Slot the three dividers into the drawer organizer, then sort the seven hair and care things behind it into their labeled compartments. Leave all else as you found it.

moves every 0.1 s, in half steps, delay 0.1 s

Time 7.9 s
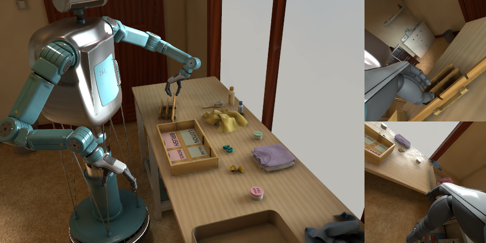C529 R433691480500600500598500480096t515488623i521606624m504606625e340647504 L477698690493600500600507498017t515469624i524437626m507437625e447625713

L501528504
L500512500
hold
L500500500
hold
L498504500
L495522505
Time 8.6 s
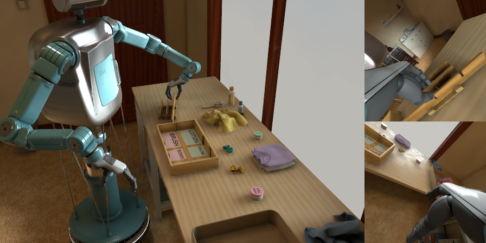C529 R433691480500600500598500480096t515488623i521606624m504606625e340647504 L477703691493600500600507498017t515469624i524437626m507437625e448628711

L491540508
L491548508
L495548505
L498536500
L500524500
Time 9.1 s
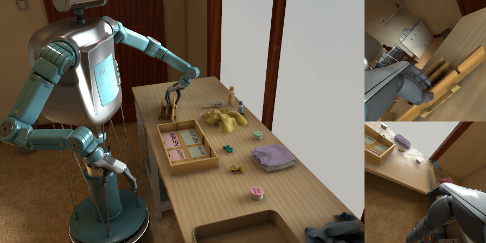C529 R433691480500600500598500480096t515488623i521606624m504606625e340647504 L476712692492600500600508498017t515469624i524437626m507437625e448632708

hold
hold
L500500498
Lt500495500i500506500m500505500
hold
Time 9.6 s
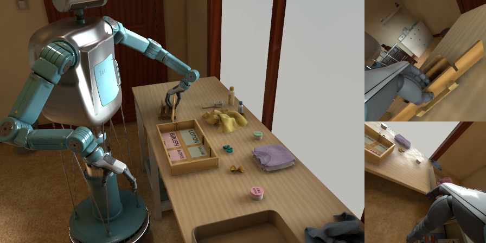C529 R433691480500600500598500480096t515488623i521606624m504606625e340647504 L476716692493600500600507498017t515469624i524437626m507437625e448633706

Lt500495500i500506500m500505500
Lt500495500i500506500m500505500
Lt500496500i500506500m500505500
Lt500496500i500506500m500505500
Lt500499500i500503499m499501500
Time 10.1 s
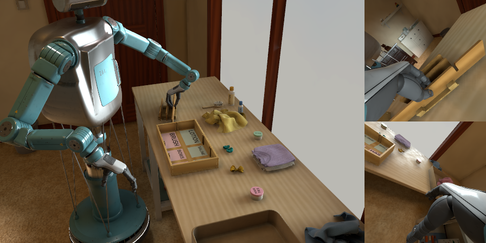C529 R433691480500600500598500480096t515488623i521606624m504606625e340647504 L476716692493600500600507498003t515464625i524445626m507445626e448633706

Lt500494498i499504498m499502499
Lt501490496i498505497m499503498
Lt501486495i498504497m500504497
Li499503498m500503498
Lt501488496i499505497
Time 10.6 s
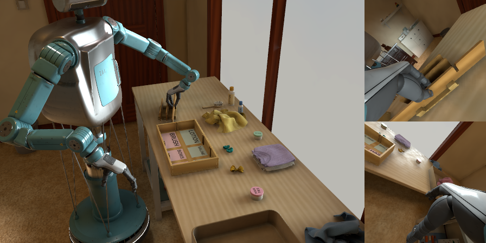C529 R433691480500600500598500480096t515488623i521606624m504606625e340647504 L476716692493600500600507498002t515463624i524447626m506446625e448633706

hold
hold
L500474500
L500446500
L502418498
